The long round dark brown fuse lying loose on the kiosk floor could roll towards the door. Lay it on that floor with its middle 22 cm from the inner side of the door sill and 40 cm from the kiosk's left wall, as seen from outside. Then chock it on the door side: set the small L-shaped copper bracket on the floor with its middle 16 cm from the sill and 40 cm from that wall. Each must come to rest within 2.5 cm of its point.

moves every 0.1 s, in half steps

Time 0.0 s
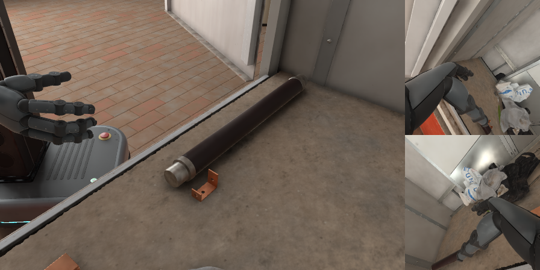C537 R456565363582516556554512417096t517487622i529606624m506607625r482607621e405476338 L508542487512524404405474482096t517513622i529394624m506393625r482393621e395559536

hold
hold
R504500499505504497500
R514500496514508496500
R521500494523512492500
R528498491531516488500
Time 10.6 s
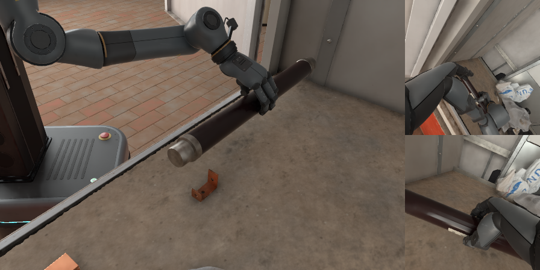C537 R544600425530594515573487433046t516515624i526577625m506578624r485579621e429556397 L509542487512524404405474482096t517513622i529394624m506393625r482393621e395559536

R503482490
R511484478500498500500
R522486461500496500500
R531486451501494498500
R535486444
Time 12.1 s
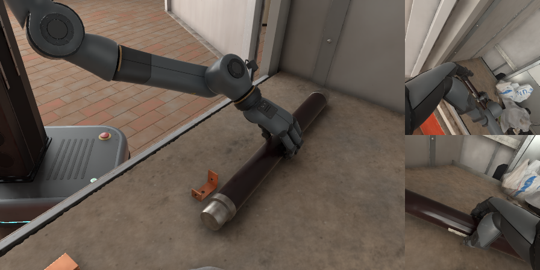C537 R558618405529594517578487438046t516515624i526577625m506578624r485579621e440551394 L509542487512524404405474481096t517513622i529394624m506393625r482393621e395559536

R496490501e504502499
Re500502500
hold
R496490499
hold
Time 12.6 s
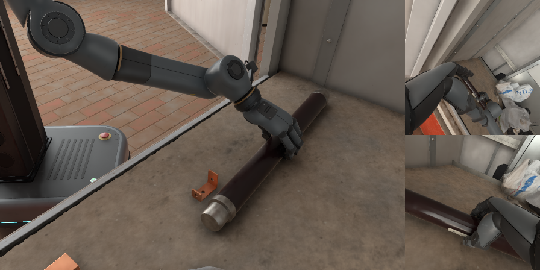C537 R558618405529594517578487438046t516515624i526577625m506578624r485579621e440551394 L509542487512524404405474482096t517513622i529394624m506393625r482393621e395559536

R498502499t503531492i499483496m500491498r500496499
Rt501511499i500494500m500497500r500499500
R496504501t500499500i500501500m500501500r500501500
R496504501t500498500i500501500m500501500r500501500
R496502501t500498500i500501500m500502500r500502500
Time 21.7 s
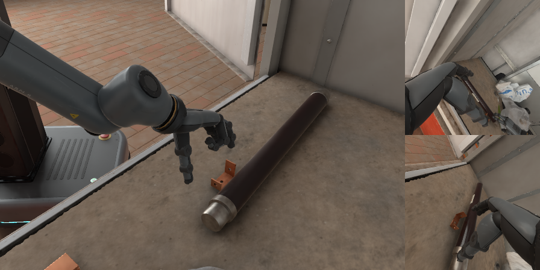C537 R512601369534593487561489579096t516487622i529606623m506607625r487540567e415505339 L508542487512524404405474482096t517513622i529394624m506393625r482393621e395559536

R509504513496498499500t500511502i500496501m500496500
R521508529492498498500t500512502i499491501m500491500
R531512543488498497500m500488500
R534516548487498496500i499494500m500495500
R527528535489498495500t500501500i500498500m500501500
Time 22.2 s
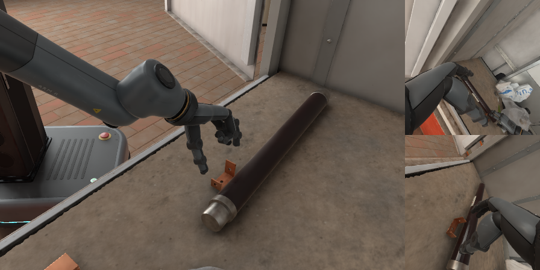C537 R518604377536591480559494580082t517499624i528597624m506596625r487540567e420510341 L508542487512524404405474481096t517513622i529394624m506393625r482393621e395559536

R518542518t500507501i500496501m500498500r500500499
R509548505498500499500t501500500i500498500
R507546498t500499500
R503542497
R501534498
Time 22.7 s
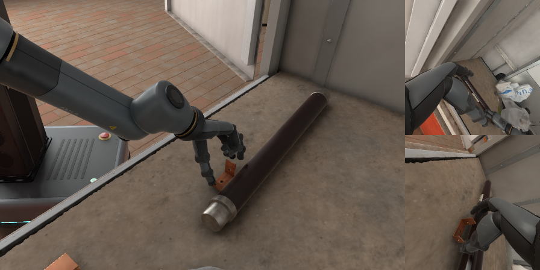C537 R521616379538590478559495581079t517500624i528594625m506595625r487540566e423521347 L508542487512524404405474482096t517513622i529394624m506393625r482393621e395559536

R501524498
R501514498
R500506500
R500502500
hold
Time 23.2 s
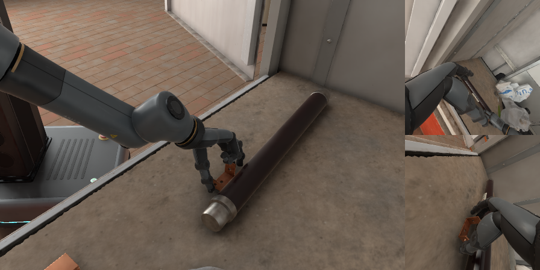C537 R521620379538590478559495581079t517499624i528594624m506595625r487540566e423525348 L508542487512524404405474482096t517513622i529394624m506393625r482393621e395559536

hold
Rt500502500i500496500m500497500
Rt500504500i499494500m500495500
Rm500495500
Rt500504500i499494500m500495500
Rt500504500i499494500m500495500
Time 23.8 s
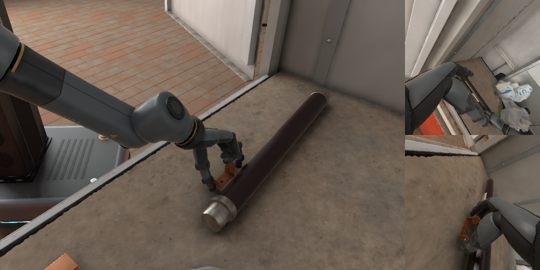C537 R521620379538590478559495581068t517504624i527587624m506589625r487540566e423524348 L508542487512524404405474482096t517513622i529394624m506393625r482393621e395559536

Rt500504500i499494500m500495500
Rt500504500i499494500m500495500
Rt500504500i499495500m500495500
Rt500504500i500495500m500495500
Rt500504500i500495500m500495500
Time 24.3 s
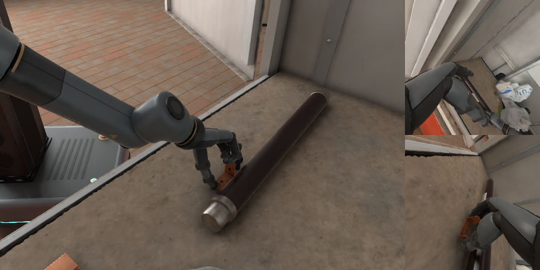C537 R521620379538590478559495581055t517509624i526579625m506581625r487540566e423524348 L508542487512524404405474482096t517513622i529394624m506393625r482393621e395559536

Rt500499500i500500501m500495500
Ri500501500m500495500
Rt500503500i500499500m500499500
Rt500511499i500495499m500498499r500500499
Rt501517499i499492499m500495499r500500497
Rt501517499i499492499m500493498
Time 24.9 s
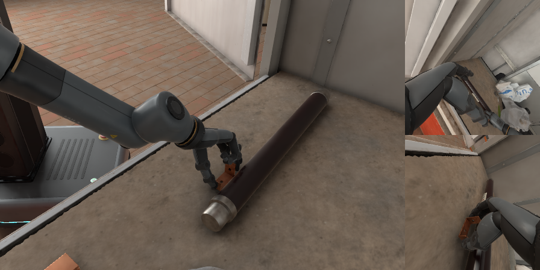C537 R521620379538590478559495581052t517510624i526578625m506579625r487540565e423524348 L508542487512524404405474482096t517513622i529394624m506393625r482393621e395559536

R500498500t501517499i499490499m500491498r500500497
R500492500t501517498r500500497
R500484500m500491498
R500464500r500500497
R502448501
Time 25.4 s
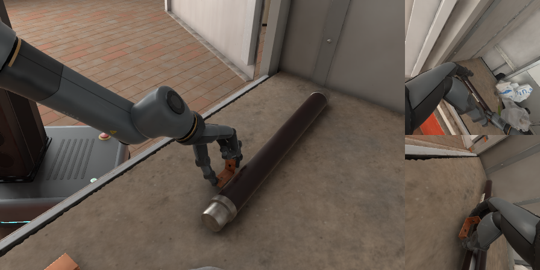C537 R521617379538590478559495581051t517510624i526578625m506578624r487540561e423521346 L508542487512524404405474482096t517513622i529394624m506393625r482393621e395559536

R502444501r500501497
R499452502
R500472500
Rr500501498
hold
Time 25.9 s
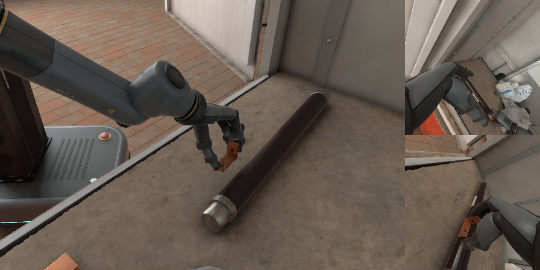C537 R521606378538590478559495581051t517510624i526577625m506578624r487542557e423513343 L508542487512524404405474482096t517513622i529394624m506393625r482393621e395559536

hold
hold
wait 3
R508500515
R518500530
R532502553500502500500
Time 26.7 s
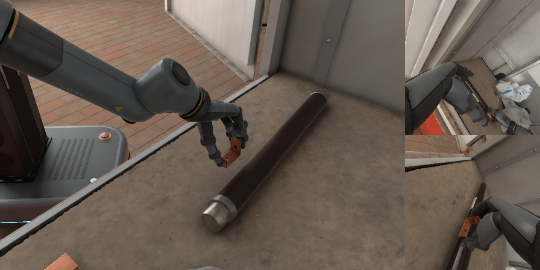C537 R524606383538590478559495581051t517510624i526577625m506578624r487542556e425513344 L508542487512524404405474482096t517513622i529394624m506393625r482393621e395559536

R544502571500504500500
R548502583500504500500
R550502586500504500500
R548504583500504500500e559522540
R548506579500504500500e555526546
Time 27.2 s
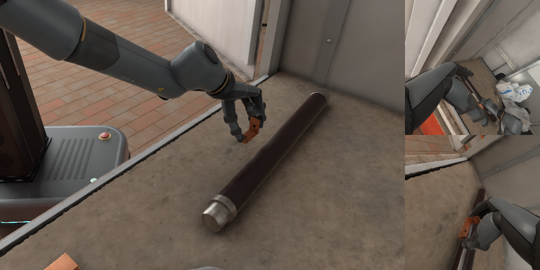C537 R537608405537590476562495578051t517510624i526577625m506578624r487542556e440520353 L508542487512524404405474481096t517513622i529394624m506393625r482393621e395559536

R545516567e544534549
R536530554e535536550
R527536535
R518540522
R510536509
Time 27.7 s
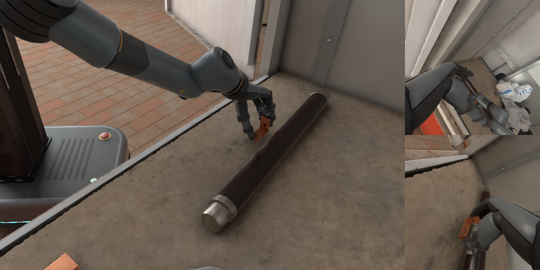C537 R545617417536590476563495578051t517510624i526577625m506578624r487542556e449530366 L508542487512524404405474481096t517513622i529394624m506393625r482393621e395559536

R503528503
R500518500
R500508500
R500502500
hold
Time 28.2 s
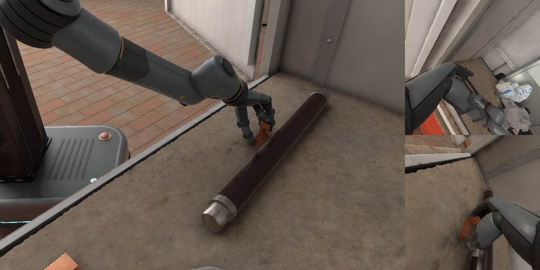C537 R546620417537590476562495578051t516510624i526577625m506578624r487542556e448533369 L508542487512524404405474482096t517513622i529394624m506393625r482393621e395559536

R500500500500502500500
Rt503517498r500501500
hold
Rt502513499i499493499m500494499
R498502499t500504500i500498500m500498500
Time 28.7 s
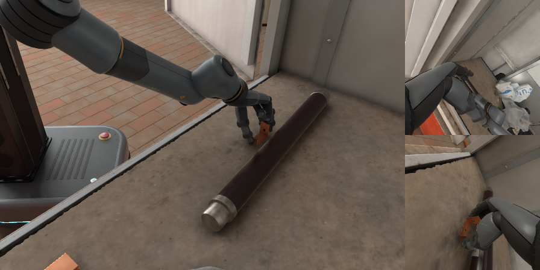C537 R546620417536590476563495577051t517510623i526578625m506578625r486543556e448533369 L508542487512524404405474482096t517513622i529394624m506393625r482393621e395559536

Rt499500500i500501500m500501500r500499500
Rt499499500i500501500m500501500
R500496500t500498500i500502500m500502500
R500482500t500498500i500502500m500502500
R502466501t500495500i501507500m500507500r500500502
R500458500t500491500i501512500m500512500r500499505
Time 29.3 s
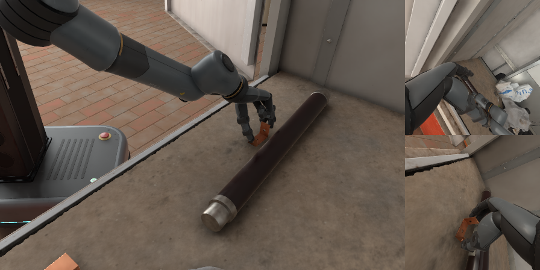C537 R545616417536590476563495577059t516507624i527581625m506582625r487542557e449531367 L508542487512524404405474482096t517513622i529394624m506393625r482393621e395559536

R498454499t500487500i502516500m500516500r500499505
R486440498504498501500t500487500i501515500m500515500r500499505
R470424497508496502500t500493500r500499505
R453416497512494503500r500499505
R443418496513494504500
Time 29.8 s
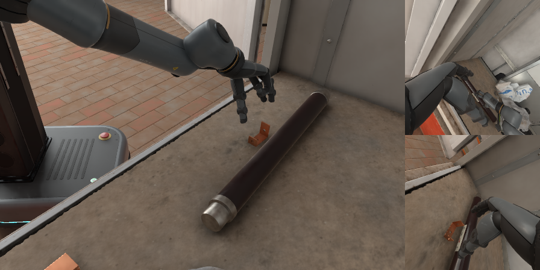C537 R539598416536592482561492579092t516492623i529601625m506600625r487540565e446518355 L508542487512524404405474482096t517513622i529394624m506393625r482393621e395559536

R449436497511496505500r500500502
R463456497507496504500e483450472
R482478499e494470486
R496494499502500501500
hold
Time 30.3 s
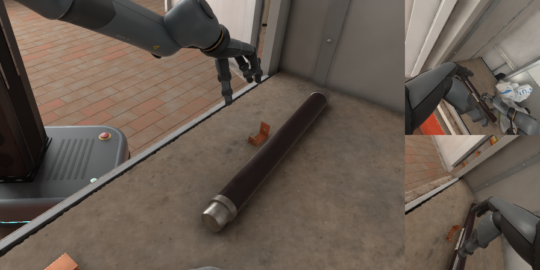C537 R530588416534593488559488580092t516493624i529601625m506601625r487540567e441508348 L508542487512524404405474482096t517513622i529394624m506393625r482393621e395559536

hold
hold
hold
hold
hold
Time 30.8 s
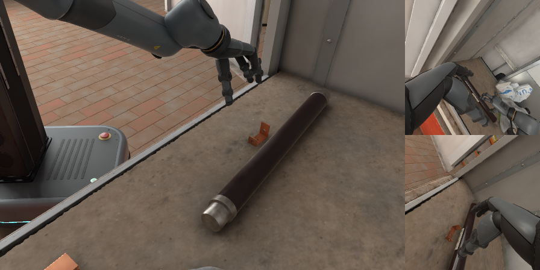C537 R531588416534593488559488580092t516493624i529601625m506601625r487540567e441507348 L508542487512524404405474482096t517513622i529394624m506393625r482393621e395559536

hold
hold
hold
hold
hold
